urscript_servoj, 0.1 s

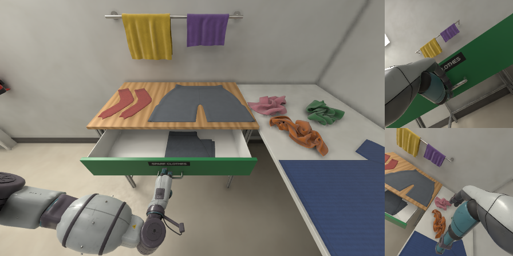R joints 42 115 25 106 111 -81 25, 554 -461 717, 0 0 -100, 100 0 0, 119, tips 21 -14 152, 30 130 154, 6 130 155. L joints 88 45 -119 126 -43 -95 114, 572 114 34, 70 0 -71, -71 0 -70, 4, tips 21 -48 152, 28 -72 154, 6 -73 154. Torso joints 383. Base. Head 0 42. Camera 237 0 674, 74 0 -67, 0 -100 0
servoj([0.7265, 2.0118, 0.4377, 1.8459, 1.9352, -1.4076, 0.4394]) # right
rq_move(0) # right
set_thumb([0.021, -0.014, 0.152]) # right
set_index([0.030, 0.130, 0.154]) # right
set_middle([0.006, 0.130, 0.155]) # right
servoj([1.5374, 0.7915, -2.0856, 2.1963, -0.7492, -1.6545, 1.9814]) # left
rq_move(247) # left
set_thumb([0.021, -0.048, 0.152]) # left
set_index([0.028, -0.072, 0.154]) # left
set_middle([0.006, -0.073, 0.154]) # left
set_torso([0.383])
set_base([0.000, 0.000, 0.0000])
set_head([0.0001, 0.7340])

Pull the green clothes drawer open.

servoj([0.7285, 2.0116, 0.4378, 1.8459, 1.9353, -1.4091, 0.4392]) # right
servoj([1.4663, 0.8103, -2.0601, 2.2379, -0.8108, -1.6839, 1.9382]) # left
rq_move(255) # left
set_thumb([0.025, -0.075, 0.140]) # left
set_index([0.029, -0.051, 0.146]) # left
set_middle([0.007, -0.063, 0.150]) # left
set_base([0.000, 0.000, -0.0002])
